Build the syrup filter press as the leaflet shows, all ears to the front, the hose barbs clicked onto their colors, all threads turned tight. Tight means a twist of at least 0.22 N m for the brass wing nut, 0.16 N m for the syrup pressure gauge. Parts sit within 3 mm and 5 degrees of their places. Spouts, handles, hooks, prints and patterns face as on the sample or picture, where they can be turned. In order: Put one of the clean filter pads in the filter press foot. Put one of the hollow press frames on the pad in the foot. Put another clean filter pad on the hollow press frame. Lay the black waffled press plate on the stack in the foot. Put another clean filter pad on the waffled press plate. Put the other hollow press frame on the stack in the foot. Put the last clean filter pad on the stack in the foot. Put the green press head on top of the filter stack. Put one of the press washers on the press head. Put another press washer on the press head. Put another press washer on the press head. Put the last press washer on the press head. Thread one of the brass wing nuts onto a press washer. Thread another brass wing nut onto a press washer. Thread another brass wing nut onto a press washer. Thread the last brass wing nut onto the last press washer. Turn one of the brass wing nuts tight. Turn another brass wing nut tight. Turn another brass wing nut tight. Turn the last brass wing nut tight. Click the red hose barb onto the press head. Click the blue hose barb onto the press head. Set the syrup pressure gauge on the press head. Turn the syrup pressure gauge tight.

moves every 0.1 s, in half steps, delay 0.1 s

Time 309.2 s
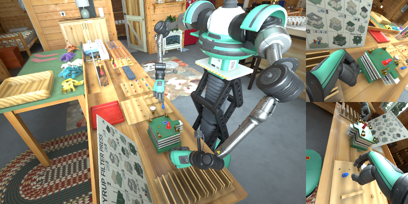C536 R510663479500600500492500400025t515527624i524567625m507567625r491540566l479539559e516569574 L523661374498556583597482515000t521456580i517453624m507456574r490460566l478462560e598570360

R500504508
hold
hold
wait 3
R510516498498498500500
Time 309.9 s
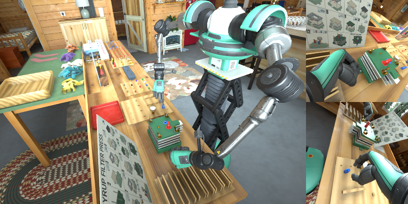C536 R510664480500600500493500400025t515527624i524567625m507567625r491540566l479539559e516569574 L523661373498556583597482515000t521456580i517453624m507456574r490460566l478462560e598570360

R518534496
R516542497
R506540499
R504530499e495512487
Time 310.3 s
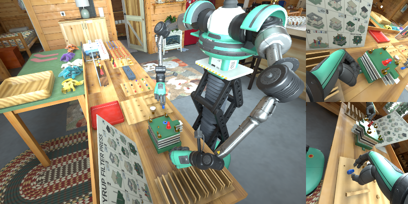C536 R512671479500600499494499400025t515527624i524567625m507567625r491540566l479539559e516574571 L523661373498556583597482515000t521456580i517453624m507456574r490460566l478462560e598570360

R500520502 Le504506499
hold
R502504502
L500498500
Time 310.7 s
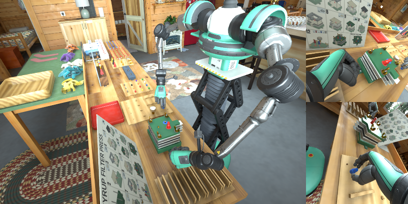C536 R512675479500600499494499400025t515527624i524567625m507567625r491540566l479539559e516575570 L523661374498556583597482515000t521456580i517453624m507456574r490460566l478462560e598571360

hold
Rt500501500i500497500m500497500
Rt500504500i500495500m500495500
Ri500495500m500495500
Rt500503500i500495500m500495500
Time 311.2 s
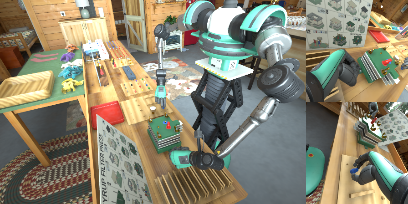C536 R513675480500600499494499400019t515529624i524563625m507563625r491540566l479539559e516575570 L523661373498556583597482515000t521456580i517453624m507456574r490460566l478462560e598571360

Rt500503500i500495500m500495500
Rt500503500i500495500m500495500
Rt500503500i500495500m500495500
Rt500503500i500495500m500495500
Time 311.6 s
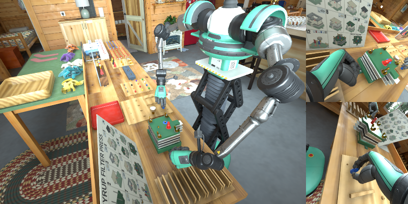C536 R513675480500600499494499400010t515533624i524557626m507557625r491540566l479539559e516575570 L523661373498556583597482515000t521456580i517453624m507456574r490460566l478462560e598571360

Rt500499500i500494500m500497500
Rt500502499i500499499m500498499
Rt500508498i499498499m499497498r500500498l500500499
Rt501511497i499499498m499497498r500500497l501500497
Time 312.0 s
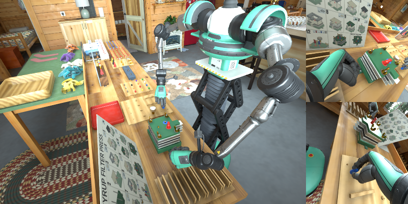C536 R513675480500600499494499400007t515532624i524554626m507555626r491540566l479539559e516575570 L523661373498556583597482515000t521456580i517453624m507456574r490460566l478462560e598571360

Ri499497499
Ri499495498m500495498r500500497l501501497
Rr500500497l501500497
hold
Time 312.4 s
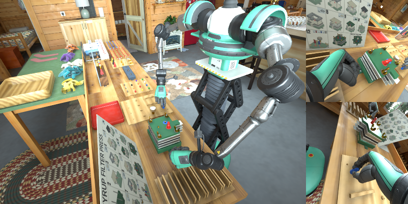C536 R513675480500600499494499400005t515535624i524555625m506556626r491540562l479539556e516575570 L523661373498556583597482515000t521456580i517453624m507456574r490460566l478462560e598571360

Rr499500497l500500498
R500496500
R500474500t500507498r500501497l500501498
R500450498
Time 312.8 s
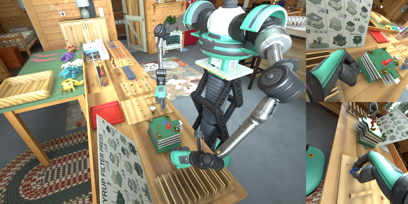C536 R513674480500600499494499400005t515535624i524554625m506556626r490540559l479539553e516573571 L523661373498556583597482515000t521456580i517453624m507456574r490460566l478462560e598571360

R501432487500506502500
R502424471500516502500m500494497r499501499l500501499
R504434442500534502500
R501446414501552504500
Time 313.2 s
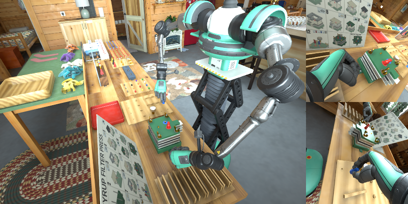C536 R512659475499600500485500401005t515534624i524554625m507556626r490541557l479541552e517572573 L523661374498556583597482515000t521456580i517453624m507456574r490460566l478462560e598571360

R500452400499562506500t501509498r500501499l500501499
R500452396497564507500t501510497i498494498m499493496e479574406
R499452394499564506500t501512497m499492496r500502499e480574382
R501456393500562508500e488572361
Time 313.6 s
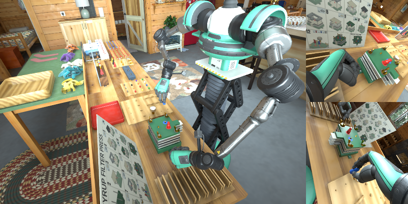C536 R512649454496600500443498418005t515534624i524554625m506555626r490542556l478542551e513587554 L523661373498556583597482515000t521456580i517453624m507456574r490460566l478462560e598571360

R503468391499556506500e499562349
R502478387499548506500e511548346
R503490391501540506500e522532356
R503502401501530504500e528518375
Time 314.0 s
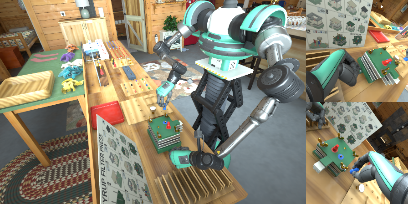C536 R512643430493600502415495447005t515535624i524554625m506556626r490543556l478542551e515598522 L523661373498556583597482515000t521456580i517453624m507456574r490460566l478462560e598571360

R503516428498518502500e525510417
R503526458498508502500
R500520484
R501506496t501509497i499495498m499493496
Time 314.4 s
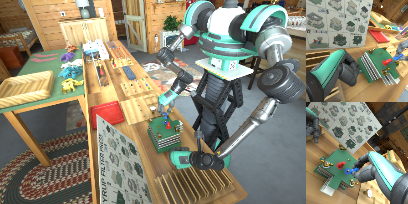C536 R513646417492600503410494458005t515535624i524554625m506556626r490543556l478542551e519600510 L523661373498556583597482515000t521456580i517453624m507456574r490460566l478462560e598571360

Rt501507498
Rm500494497
hold
R500500500i499496499
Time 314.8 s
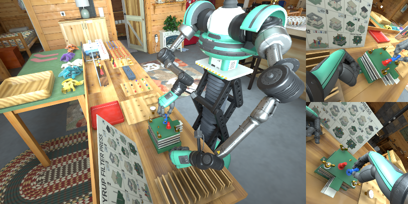C536 R513647417491600503410493458005t515534624i524554625m506555625r490543556l478542551e519600510 L523661373498556583597482515000t521456580i517453624m507456574r490460566l478462560e598571360

hold
hold
hold
R498504498502500502500
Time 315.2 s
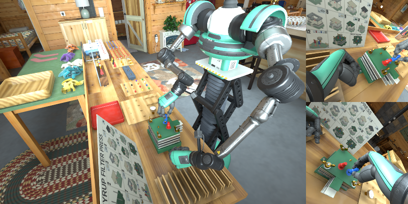C536 R513647417491600503410493458005t516534624i524554626m506555626r490543556l478542551e519600510 L523661373498556583597482515000t521456580i517453624m507456574r490460566l478462560e598571360

R498508498503500505500
R500510498503500505500
R500510500503500503500
R500510500
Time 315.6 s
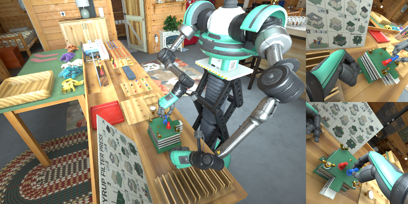C536 R512649417488599506410492457005t516534624i524554626m506555626r490543556l478542551e520600508 L523661373498556583597482515000t521456580i517453624m507456574r490460566l478462560e598571360

R498510500
R498512500
R500512500
hold
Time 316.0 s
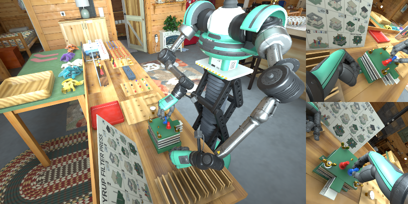C536 R512651417488599506410492457005t516534624i524554626m506555626r490543556l478542551e521600508 L523661373498556583597482515000t521456580i517453624m507456574r490460566l478462560e598571360

hold
Rt500509497i499495498
R500502500
Rt500512496i498494497m499492496
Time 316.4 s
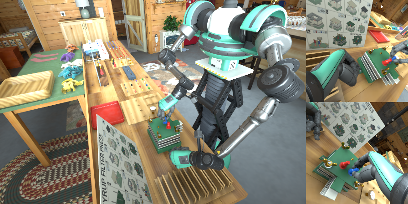C536 R512651417488599506410491457005t515534624i524554625m506555626r490543556l478542551e521600508 L523661373498556583597482515000t521456580i517453624m507456574r490460566l478462560e598571360

R500506500t501518494i498492497m499490495
R500510502t502518493m499489494
R500514502t502519493i498491497
R500518502
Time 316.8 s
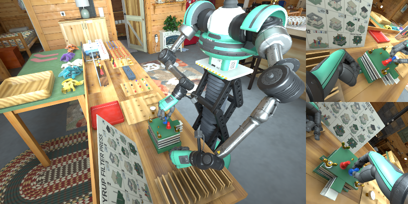C536 R512652416487599505410491457004t515535624i524553625m506555625r490543556l478542551e521601508 L523661374498556583597482515000t521456580i517453624m507456574r490460566l478462560e598571360

R500522502
R498526502
hold
hold
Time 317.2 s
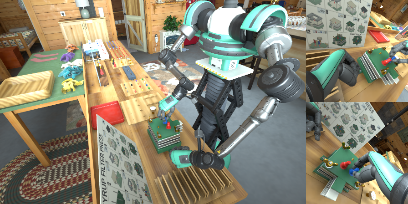C536 R512652416487599505410490457003t514535623i523552625m506555625r490543556l478542551e521601508 L523661374497556583597482515000t521456580i517453624m507456574r490460566l478462560e598571360

hold
R498516502
R498510502
R498502502
R498496502
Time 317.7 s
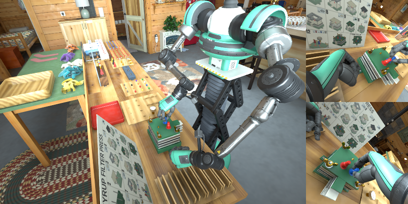C536 R512652416488599505410491457004t514535623i523552625m506555625r490543556l478542551e521601508 L523661374498556583597482515000t521456580i517453624m507456574r490460566l478462560e598571360

hold
Rt502513496i499494497m500492496
Rt502515495i498493497
Rt502517494m500491495
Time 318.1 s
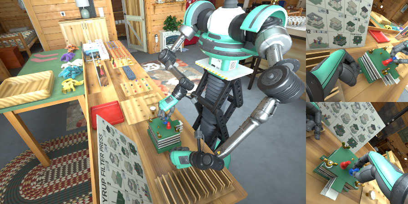C536 R512652416488599506410491457004t514535624i524553625m506555626r490543556l478542551e521601508 L523661373498556583597482515000t521456580i517453624m507456574r490460566l478462560e598571360

Rt502519494i498491497m499490495
Rt502519493
Ri498491496
hold
Rt501514495i498494497m500492496
Rt500505499i499498500m500497499
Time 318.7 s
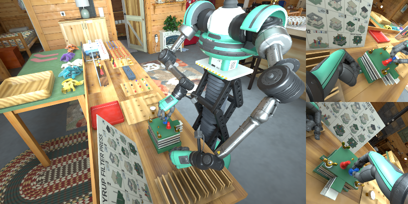C536 R512652417488599506410491457005t514534624i524553625m506555626r490543556l478542551e521601508 L523661373498556583597482515000t521456580i517453624m507456574r490460566l478462560e598571360

Rt500499500i500501500m500501500
Rt500499500i500501500m500502500
Rt500499500i500502500m500503500
Rt500498500i500502500m500503500
Rt500495500i500507500m500507500r500499501l500499501
Rt500488500i500515500m500512500r500500503
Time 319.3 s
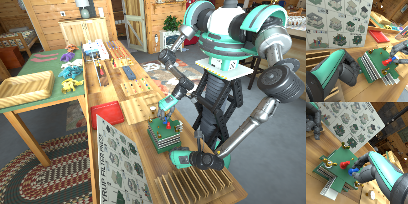C536 R512651417488599506410491457010t514532624i525556625m506558626r490543556l478542551e521601508 L523661373498556583597482515000t521456580i517453624m507456574r490460566l478462560e598571360

Rt500485500i500518500m500515500r500499504l501498505
Rt501483500i499519500m500517500r500497504l500499504
Rt501487500i499515500m500514500r500498506l501498504
Rt500493500r500500504l500499505
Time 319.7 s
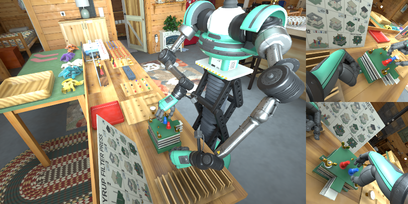C536 R512652417488599506410492457048t515514624i524577625m506577626r490541561l478540555e521601508 L523661373498556583597482515000t521456580i517453624m507456574r490460566l478462560e598571360

R500498500t500498500r500501503
Ri500501500r500500502l500500502
hold
Rr500499501
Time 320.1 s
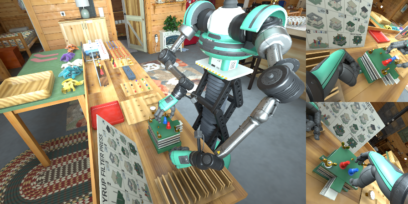C536 R512651417488599506410492457058t515510624i524583625m506583626r490541565l478539559e521601508 L523661373498556583597482515000t521456580i517453624m507456574r490460566l478462560e598571360

R500496500
R500478500
R499462504e486486501
R491460524500498500500
R482470549499492496500
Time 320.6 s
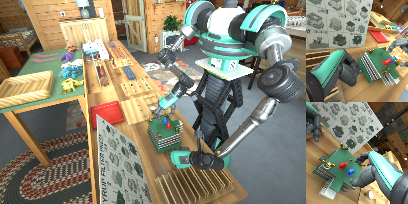C536 R512646417488599505410491457058t515510624i524583625m506583626r490540566l478539559e518599510 L523661373498556583597482515000t521456580i517453624m507456574r490460566l478462560e598571360

R472486578499488494500
R462500598498486492500
R460516605498484492500e481474627
R461530603498484492500e491466625
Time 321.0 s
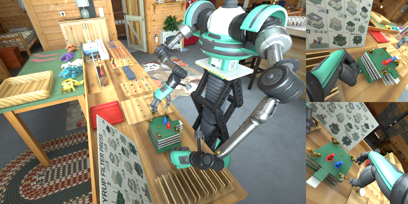C536 R505644435492600503414494449058t515510624i524583625m506583626r490540566l478539559e513595534 L522661373498556583597482515000t521456580i517453624m507456574r490460566l478462560e598571360

R462544596498484492500e503466616
R465550592498486492500e511464604
R466550585496488493500e513464587
R470546578497488495500
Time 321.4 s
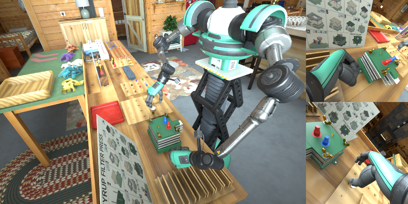C536 R497653456497600501421498439058t515510624i524583625m506583626r490540566l478539559e515587557 L523661373498556583597482515000t521456580i517453624m507456574r490460566l478462560e598571360

R475536563499490496500
R483524545499494496500
R491514523
hold
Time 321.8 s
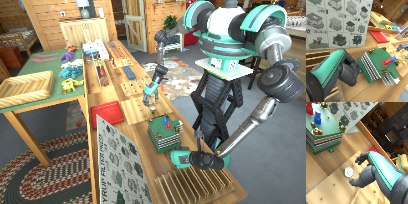C536 R493661468500600500424500434058t515510624i524583625m506583626r490540566l478539559e517583565 L523661374498556583597482515000t521456580i517453624m507456574r490460566l478462560e598571360

hold
hold
hold
hold
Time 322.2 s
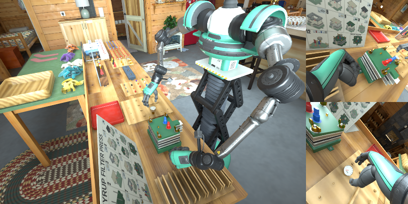C536 R492661468500600500424500435058t515510624i524583625m506583626r490540566l478539559e517583565 L523661373498556583597482515000t521456580i517453624m507456574r490460566l478462560e598571360

hold
R507516492500498500500
R511534485
R510542490
R505540495
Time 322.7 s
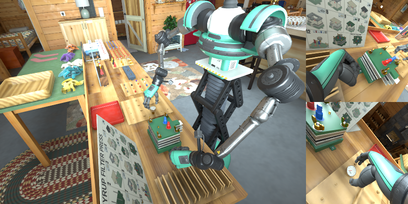C536 R494667466500600500425500434058t515510624i524583625m506583626r490540566l478539559e517587562 L523661373498556583597482515000t521456580i517453624m507456574r490460566l478462560e598571360

R502530498
R500520500
R502510500
hold
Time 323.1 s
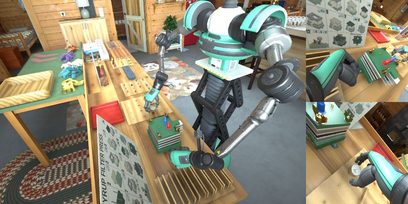C536 R494672466500600500425500434058t515510624i524583625m506583626r490540566l478539559e518589561 L523661374498556583597482515000t521456580i517453624m507456574r490460566l478462560e598571360

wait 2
Rt500505500i500495500m500494500
hold
Rt500505500i500495500m500494500
Rt500504500i500495500m500494500
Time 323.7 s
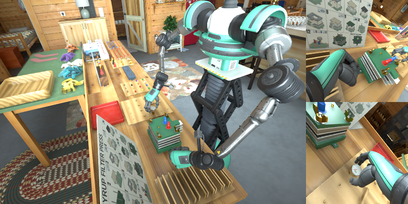C536 R494672466500600500425500434049t515514624i524579625m506578626r490540566l478539559e518589561 L523661373498556583597482515000t521456580i517453624m507456574r490460566l478462560e598571360

Rt500504500i500495500m500494500
Rt500504500i500495500m500494500
Rt500504500i500495500m500494500
Rt500501500i500495500m500499499
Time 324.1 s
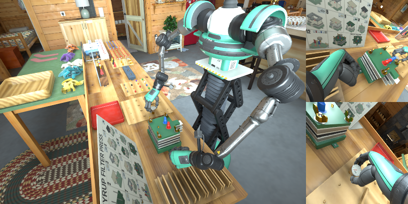C536 R494672466500600500425500434039t515518625i524573625m506571626r490540566l478539559e518589561 L523661373498556583597482515000t521456580i517453624m507456574r490460566l478462560e598571360

Rt500499500i500495500
Rt500505499i500498499m500496498
Rt501513498i499496499m500492498r500501498l501501498
Rt501517497i499495499m500491498r500500497
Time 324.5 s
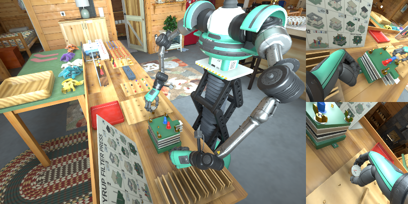C536 R494672466500600500425500434037t515518624i524570625m506570625r490540566l478539559e518589561 L523661373498556583597482515000t521456580i517453624m507456574r490460566l478462560e598571360

Ri499494499m500492498r500500497l501501497
Ri499493498r500500497
Rm500491497r500500497l500500498
Rt500515497r500500497l500500498
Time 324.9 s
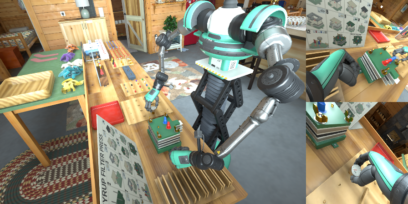C536 R494672466500600500425500434035t516520624i523570625m506570625r490540561l479540556e518589561 L523661373498556583597482515000t521456580i517453624m507456574r490460566l478462560e598571360

Rt500516497r500500497l500500498
R500486500t500517497i499493499l500501498
R500462500m500491497r500501497l500501498
R500438498t501518496i499492498m500490497l500501498e486470511
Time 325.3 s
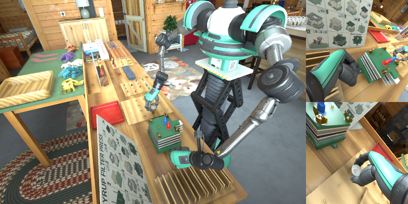C536 R494668466500600500425500434035t515520624i523570625m506570625r490541558l479541553e518588562 L522661373498556583597482515000t521456580i517453624m507456574r490460566l478462560e598571360

R503422493502500500500
R504418472t501520496i499491498m500489497r499501499l500501499
R508422443t501521495
R513428417m500489496r499502499
